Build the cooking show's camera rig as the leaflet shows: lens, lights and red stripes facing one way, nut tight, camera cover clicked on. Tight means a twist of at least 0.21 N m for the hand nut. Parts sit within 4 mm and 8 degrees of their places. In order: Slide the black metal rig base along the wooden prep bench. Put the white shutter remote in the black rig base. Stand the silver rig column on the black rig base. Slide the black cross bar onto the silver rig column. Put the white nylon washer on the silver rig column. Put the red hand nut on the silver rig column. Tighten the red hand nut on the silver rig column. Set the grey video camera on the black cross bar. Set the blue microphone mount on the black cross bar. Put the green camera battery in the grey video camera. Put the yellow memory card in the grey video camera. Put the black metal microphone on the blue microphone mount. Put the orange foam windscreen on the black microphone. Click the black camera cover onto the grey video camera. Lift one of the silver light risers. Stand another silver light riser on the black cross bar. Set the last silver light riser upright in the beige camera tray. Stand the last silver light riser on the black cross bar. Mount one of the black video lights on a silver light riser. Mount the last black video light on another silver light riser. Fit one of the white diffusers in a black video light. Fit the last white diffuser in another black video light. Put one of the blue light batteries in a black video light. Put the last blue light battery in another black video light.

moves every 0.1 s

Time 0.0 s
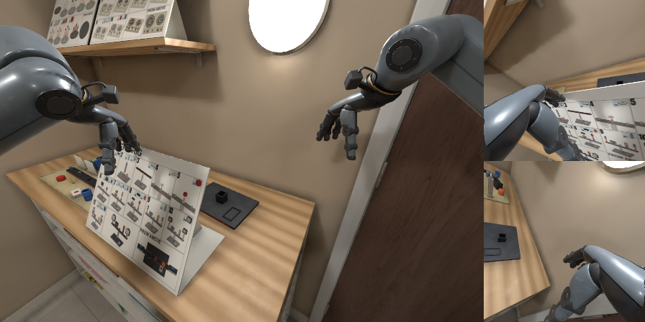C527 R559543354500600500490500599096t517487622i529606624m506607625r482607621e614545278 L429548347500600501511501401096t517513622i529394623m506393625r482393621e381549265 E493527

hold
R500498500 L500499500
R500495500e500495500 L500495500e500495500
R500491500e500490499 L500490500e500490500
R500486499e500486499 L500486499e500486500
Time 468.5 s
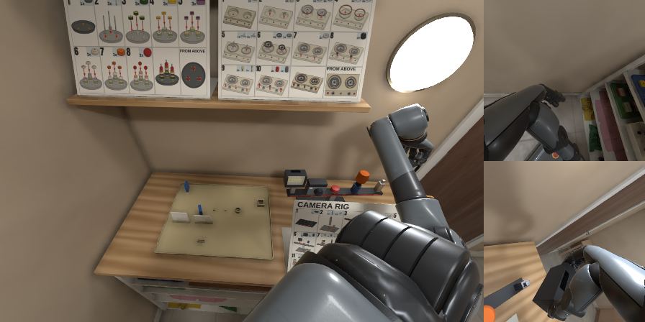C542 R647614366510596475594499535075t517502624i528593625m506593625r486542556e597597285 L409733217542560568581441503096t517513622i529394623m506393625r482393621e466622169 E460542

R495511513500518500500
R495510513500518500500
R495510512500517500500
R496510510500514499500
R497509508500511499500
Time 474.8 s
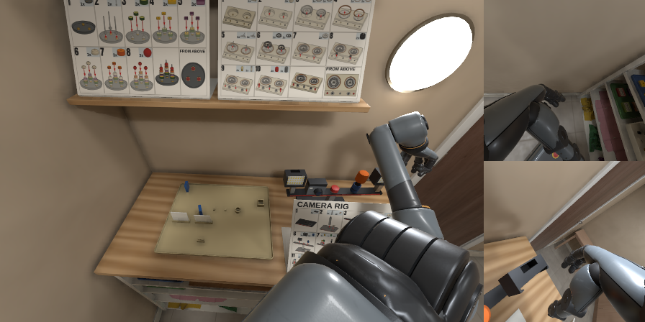C542 R647616358509598480596497527068t517505624i527588625m506589624r487540567e595602280 L409733217542560568581441503096t517513622i529394623m506393625r482393621e466623169 E460542

R476494487503483500500t500512500i499488500m500488500e499509467
R460499500503483501500t500511500i499488500m500488500
R451501508502483502500t500510500i499488500m500488500
R448501510502483502500t500509500i499488500m500488500
R447502511503483502500t500509500i499495500m500493500
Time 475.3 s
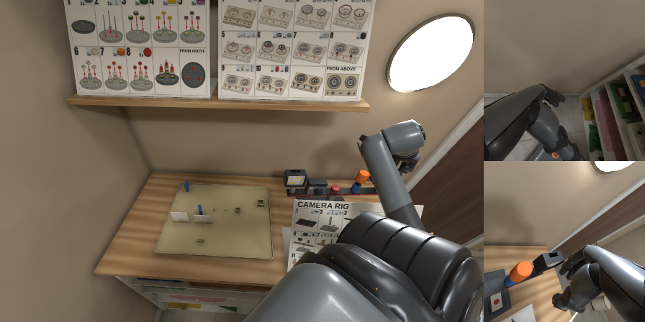C542 R627615357513599489582495557034t517520624i526569625m506570625r487540567e591608267 L409733217542560568581441503096t517513622i529394623m506393625r482393621e466622169 E460542

R447502511503483502500t500509500i500495500m500495500e492507493
R447502510502483502500t500504500i500498500m500497500
R448503510502483503500t500500499i500499500m500499500
R447502511502482503500t501507498i500496499m500496499r500500499
R447502511502482503500t500502500i500499500m500499500r500501500
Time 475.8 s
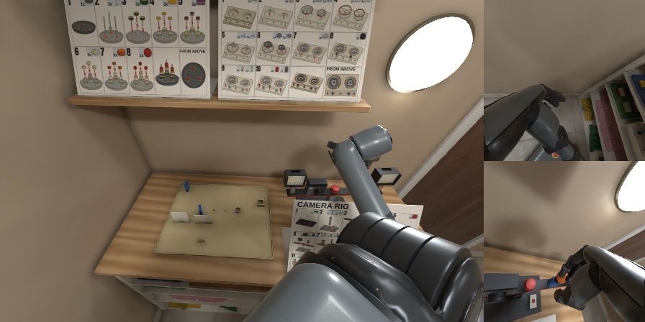C542 R598616364512599499559494580021t517527623i525565625m506565624r487540567e587612265 L409733217542560568581441503096t517513622i529394623m506393625r482393621e466623169 E460542

R448502510502483503500r500501500e496503503
R449502510502485503500r500500501
R449503510501488503500i500501500
R448503510501491503500
R448503510501494502500
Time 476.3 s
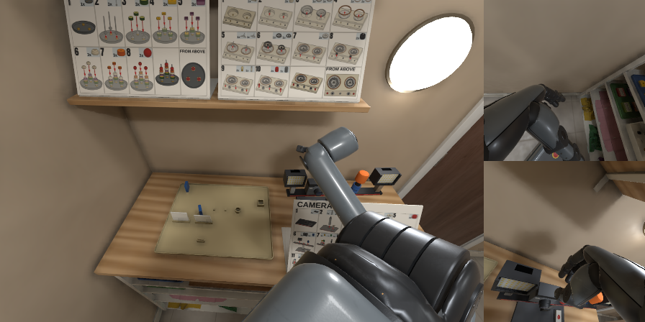C542 R572617369508600504538494592019t517529624i525564625m506564624r487540567e583614270 L409733217542560568581441503096t517513622i529394623m506393625r482393621e466623169 E460542

R447504509500495501500
R448505509500496501500e489504525
R448505508500496501500e487503525
R448506507500496501500e483504524
R449509505500497501500e482505520
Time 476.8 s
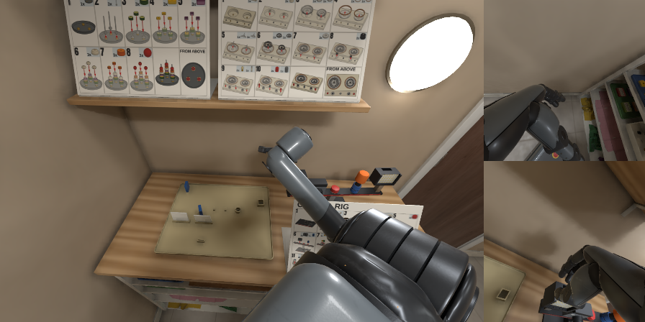C542 R540620375506600505529493595019t517529624i525565625m506564624r487540567e576617284 L409733217542560568581441503096t517513622i529394623m506393625r482393621e466623169 E460542

R451516499501497501500
R453522493501496501500
R455525489500496502500
R456526488500496502500
R456527488500496501500
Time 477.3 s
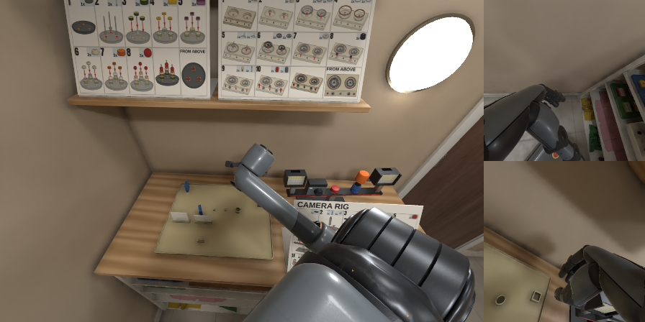C542 R514632371505600506523493597019t517529624i525565625m506564624r487540567e567620287 L409733217542560568581441503096t517513622i529394623m506393625r482393621e466623169 E460542

R456527488500496501500e485506501
R456527488500496501500e484506502
R456527488500496501500e481506501
R456527488500496502500e479505501
R456527488500496502500e478505502
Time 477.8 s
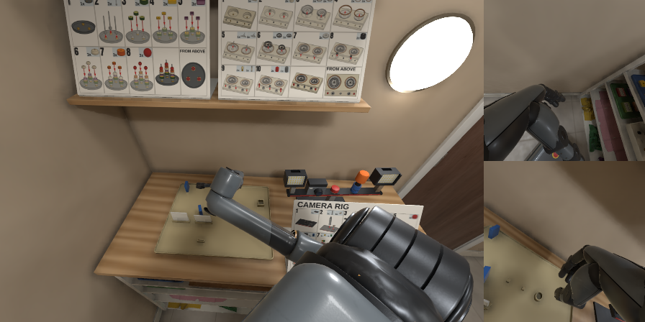C542 R489647365503600507516493598019t517529624i525565625m506564624r487540567e556623287 L409733217542560568581441503096t517513622i529394623m506393625r482393621e466622169 E460542

R456526488500496501500e477504502
R456526489500496501500e475503502
R458526489500497501500e475502502
R461524489501497501500
R468520491501497501500
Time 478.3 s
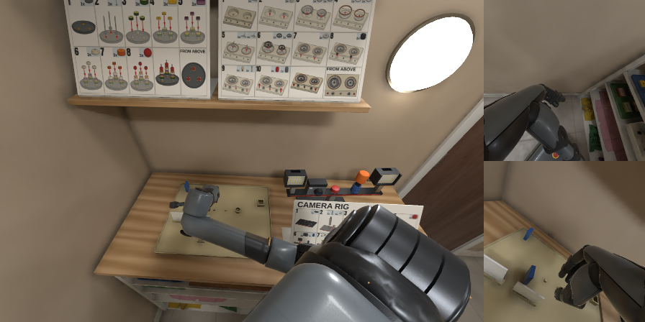C542 R466661359502600507510492599019t517529624i525565625m506564624r487540567e543625289 L409733217542560568581441503096t517513622i529394623m506393625r482393621e466623169 E460542

R477516493500498501500
R486511496
R492507498500499501500
R496504499
hold
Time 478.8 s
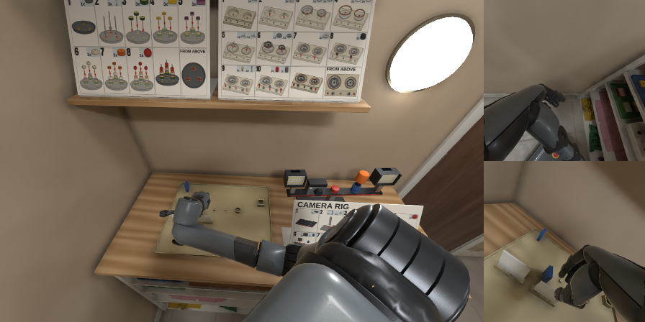C542 R458667357500600508507492599019t517529624i525565625m506564624r487540567e537625289 L409733217542560568581441503096t517513622i529394623m506393625r482393621e466623169 E460542

R500500500
hold
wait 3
R500505500
R500511500
R500516500500499499500
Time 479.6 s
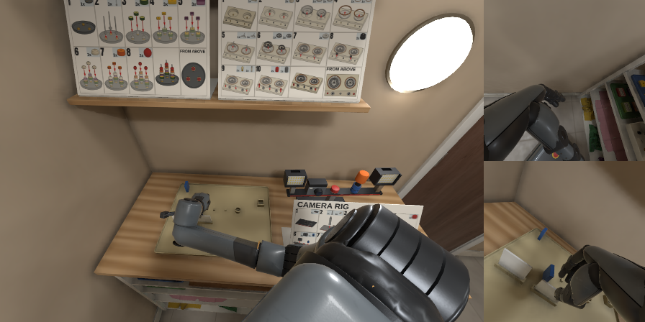C542 R458670357500600508507492599019t517529624i525565625m506564624r487540567e537625289 L409733217542560568581441503096t517513622i529394623m506393625r482393621e466623169 E460542

R499520500
R499518500
R500512500
R500506500
hold
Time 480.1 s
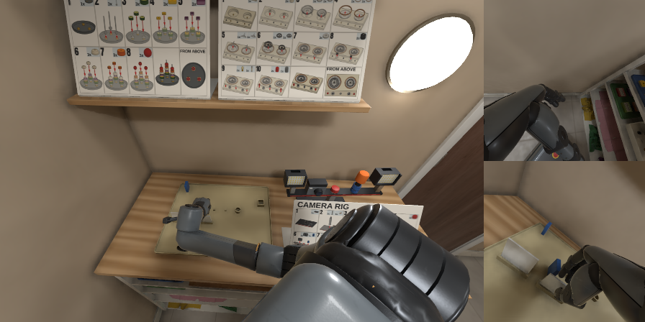C542 R458677357501600508506492600019t517529624i525565625m506564624r487540567e537625288 L409733217542560568581441503096t517513622i529394623m506393625r482393621e466623169 E460542

hold
Rt500504500i500497500m500497500
Rt500506500i500495500m500495500
Ri500495500
Rt500505500i499495500m500495500
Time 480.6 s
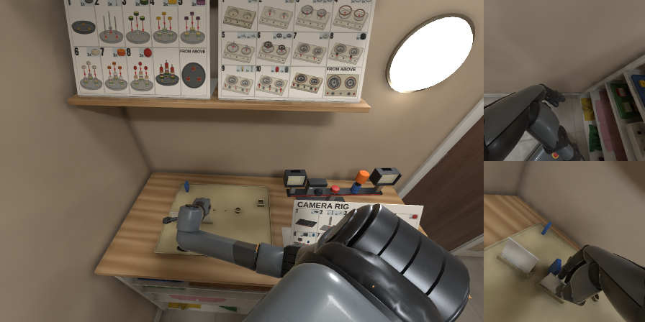C542 R458677357501600508506492600010t517534624i525560625m506560625r487540567e537625288 L409733217542560568581441503096t517513622i529394623m506393625r482393621e466623169 E460542

Rt500505500i499495500m500495500
Rt500505500i499494500m500495500
Rt500505500i499494500m500495500
Rt500503500i500497500m500499500
Rt501510496i500495497m500496497r500500498
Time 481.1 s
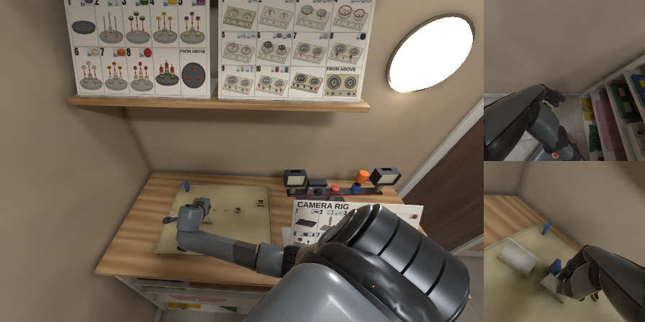C542 R458677357501600508506492600001t517538624i524555626m506555625r487540567e537625289 L409733217542560568581441503096t517513622i529394623m506393625r482393621e466623169 E460542

Rt502520492i499491496m500492495r500500497
Rt503526488i499488494m500488493
Rt503524489r500500497
Rt504524489i499487494m500488494r500500497
R500498500r500500497
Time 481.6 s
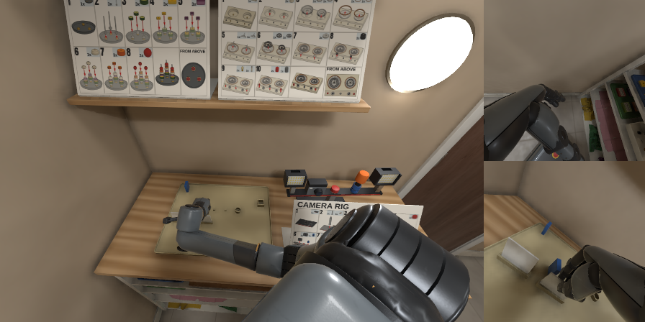C542 R458677357501600508506492600000t516540623i524554624m506555624r487540562e537625288 L409733217542560568581441503096t517513622i529394623m506393625r482393621e466623169 E460542

R500496500r500500497
R500493500
R500491500r500500497
R500491500
R500493499
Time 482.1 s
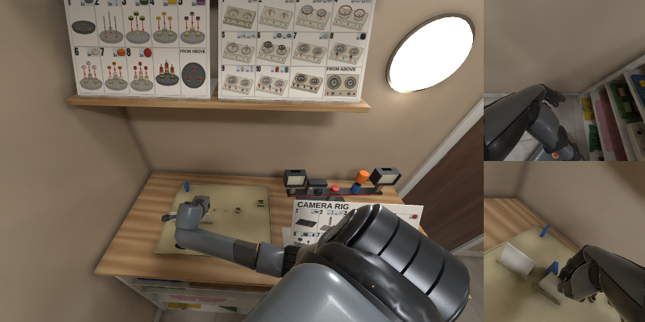C542 R458674357501600508506492600000t517540623i524555624m506554624r487540559e537625288 L409733217542560568581441503096t517513622i529394623m506393625r482393621e466623169 E460542

R500495500r500501498
R500498500
hold
Rr500502499
R500499500
R502492500e503499504
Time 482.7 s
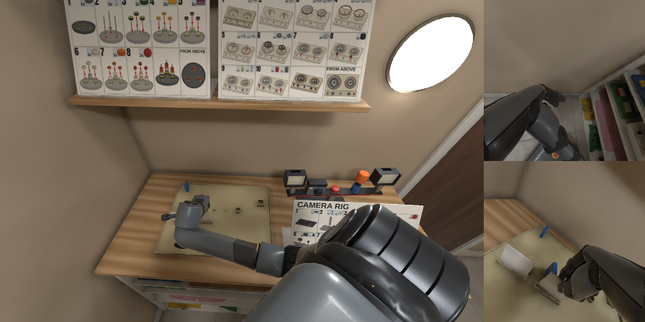C542 R458672357501600508506492600000t517540623i524555624m506554624r486543556e537625288 L409733217542560568581441503096t517513622i529394623m506393625r482393621e466623169 E460542

R504483501
R512475503
R521471504
R531468506
R539467508
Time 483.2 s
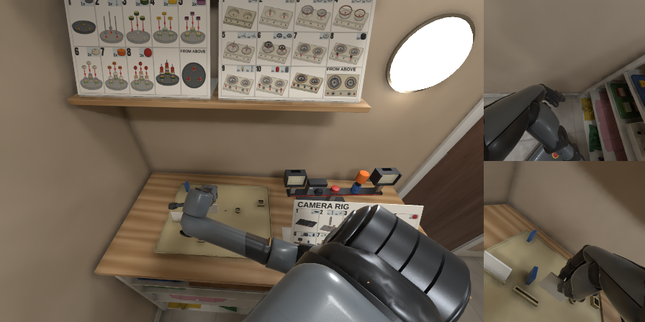C542 R467659359501600508506492600000t517540623i524555624m506554624r486543556e545625289 L409733217542560568581441502096t517513622i529394623m506393625r482393621e466623169 E460542

R541466509499499499500
R541466510e528495502
R541466511e527494503
R541467511
R541467511500499499500
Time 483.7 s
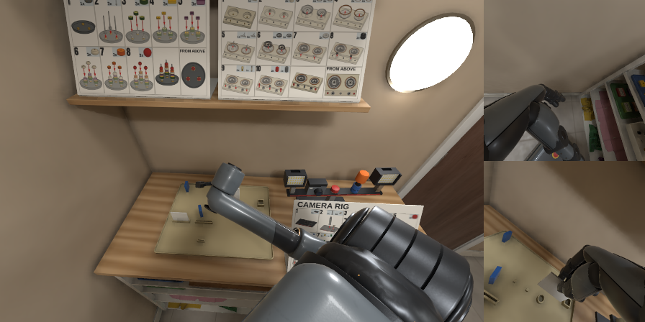C542 R492638365501600507505493600000t517540623i524555624m506554624r486543556e559622288 L409733217542560568581441502096t517513622i529394623m506393625r482393621e466622169 E460542

R541467512
R541467513
R540467513
R541468512e517491505
R541468512499499499500e517490505
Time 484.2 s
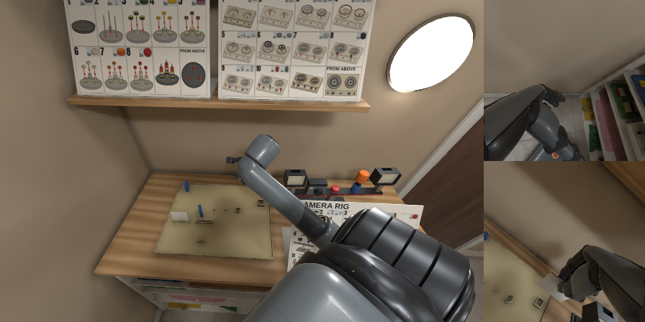C542 R514620371502600506504494600000t517540623i524555624m506554624r486543556e570618289 L409733217542560568581441503096t517513622i529394623m506393625r482393621e466622169 E460542

R542469510e515491503
R544471508
R548478505
R551486502500499499500
R553493498
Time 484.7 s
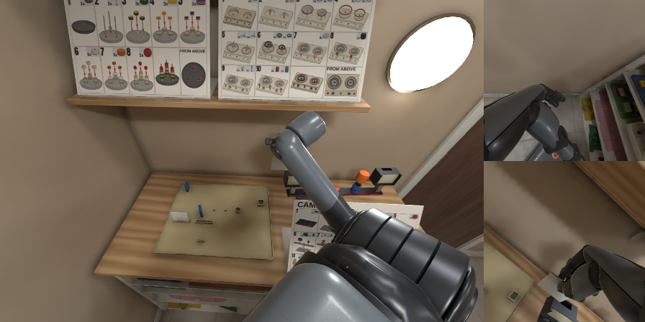C542 R538609374502600505502495600000t517541623i524555624m506554624r486543556e578615286 L409733217542560568581441502096t517513622i529394623m506393625r482393621e466622169 E460542

R554497495
R553499493
R553499493500500499500
R553499493499499499500
R553498494
